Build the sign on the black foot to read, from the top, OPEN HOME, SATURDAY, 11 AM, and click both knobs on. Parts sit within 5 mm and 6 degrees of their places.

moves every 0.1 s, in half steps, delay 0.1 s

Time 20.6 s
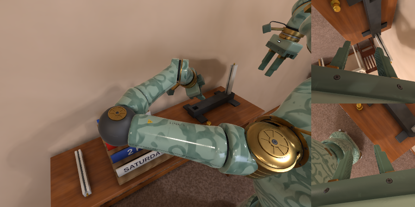C538 R600587401469595500503500600043e676564433 L541609402549576542497453588048e473568321

L406528428508510539500
L405526430510510539500
L403526431510510539500
L403526433508510537500
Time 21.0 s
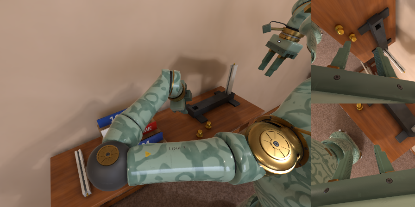C538 R600587401469595500503500600043e676564433 L522614387531583546517448584048e472574300

L402526435508510537496
L400526435508510539500
L400524435508510539500e543552404
L401524437510510539500e549550411
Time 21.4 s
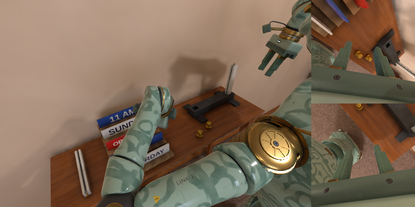C538 R600587401469595500503500600043e676564433 L501619374512586550537449578044e477583279

L399524440510510539500e554544422
L397524440508510539500e556538429
L396522443508510539497e557532433
L396522445510510537500e555526444
